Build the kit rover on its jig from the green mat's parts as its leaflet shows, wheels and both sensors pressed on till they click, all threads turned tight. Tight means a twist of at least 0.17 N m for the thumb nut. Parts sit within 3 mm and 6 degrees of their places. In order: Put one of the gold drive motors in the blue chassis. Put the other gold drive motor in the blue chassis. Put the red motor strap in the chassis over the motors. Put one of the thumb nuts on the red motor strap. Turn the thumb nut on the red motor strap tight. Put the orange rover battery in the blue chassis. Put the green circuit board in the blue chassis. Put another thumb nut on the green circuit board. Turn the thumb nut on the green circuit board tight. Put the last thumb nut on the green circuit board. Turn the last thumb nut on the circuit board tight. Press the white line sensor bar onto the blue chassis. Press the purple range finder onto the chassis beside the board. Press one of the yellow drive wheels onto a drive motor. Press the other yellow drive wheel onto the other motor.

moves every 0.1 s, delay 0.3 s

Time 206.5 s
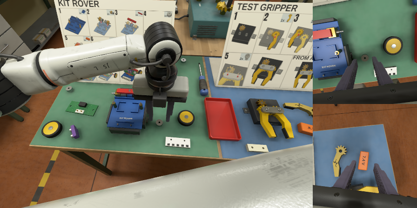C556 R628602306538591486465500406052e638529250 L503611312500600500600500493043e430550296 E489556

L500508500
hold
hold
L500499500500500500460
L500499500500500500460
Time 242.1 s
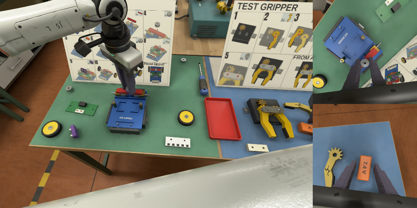C556 R634616304539591486466500406052e638528250 L476603337500600500427500569024e416537293 E489556

R500500500500500500467
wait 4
R499485501500499500500 L497489499500494501500
R496469503500497500500 L493480498499486501511
R485459511500491500500 L488483496497477501500
R473458522500484500500 L484492494496469502500
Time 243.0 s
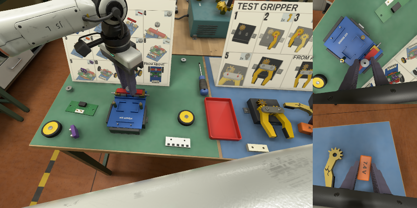C556 R634616304539591486466500406033e638528250 L476603337500600500427500569033e416537293 E489556

R461470532499477500500 L483498494495465502500
R453485538499472500500 L484501493495464502500
R449493541500469500500 L485503493495464501500
R448495541500469500500 L485503493494465500500
R448496540501469500500e484518543 L485503493494465499500
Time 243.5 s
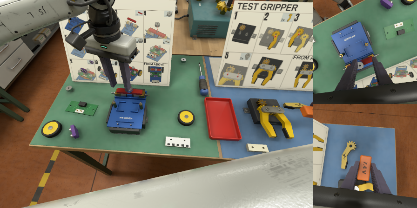C556 R623597314540591496489500401033e637530254 L470596335499600494404500528044e412534292 E489556

R447497540501469500500e483512540 L486503494495465498500
R446497539500468501500e478511539 L486503494496465498500e478502489
R445496537500468501500 L486503494496465497500
R443497533501467501500 L486503496496464497500
R442497528501466500500 L486503496496464496500
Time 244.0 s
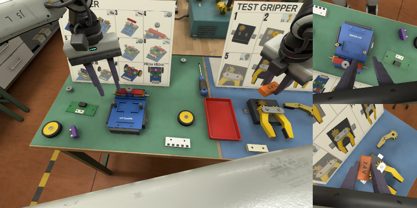C556 R594595336537591519547500412033e630541279 L461598331507599485408500461044e404536288 E489556

R442497522501466500500 L486502496497465496500
R442497517501466501500 L486503496497465495500
R442498511500465501500 L486503496498465495500
R442498505500465501500e483500516 L486502497499465495500
R443498499500466501500 L486503498500465495500e475501469
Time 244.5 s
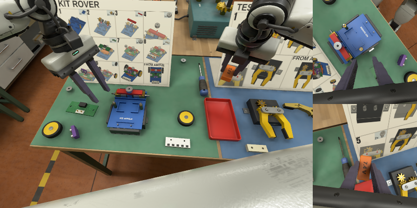C556 R563594353518591537590499457033e617548296 L454600328522597489454500411044e391539278 E489556

R444499493500466501500 L485503498500464495500
R445500487500466501500 L484502499501464495500
R445501481500466500500 L484503499501465495500
R445500476500465500500 L483502499502465495500
R446500472500465501500 L482502499503465495500
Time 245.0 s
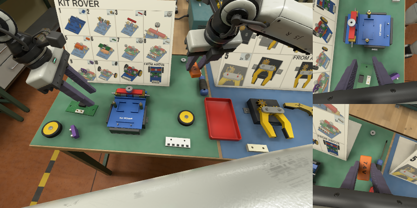C556 R531592355491591540598500522033e606548305 L446601327534594507520500402044e377541262 E489556

R447500469500466501500 L481502498503465496500
R447501468500466501500 L482503498504465497500
R448501469500466500500 L482503499504467498500
R450502469500467500500 L484502499503471498500
R456510473500471501500 L488502498502478498500
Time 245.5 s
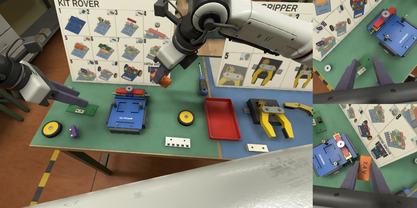C556 R501593341469591526563500578033e593551313 L436602326528590534577500436044e369541246 E489556

R466518479500477501500 L492501499502486499500
R481521488500487501500 L496500500501493500500
R494518495
R500511499500499500500
hold
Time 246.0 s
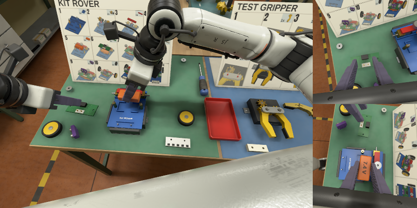C556 R477596327460591506514500599033e575554318 L429603326512587548597500477044e368543240 E489556

hold
hold
hold
R501501500504502498500
R502503501509502496500
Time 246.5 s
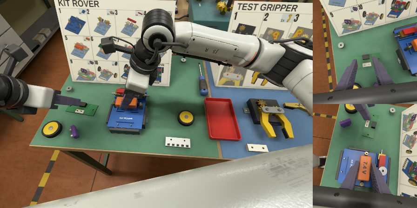C556 R474603325459591502506500600033e574557317 L428603326510587549598500481044e368543240 E489556

R502504500510501495500
R501504500509501495500
R500505500506500496500
R500505499
R499503499
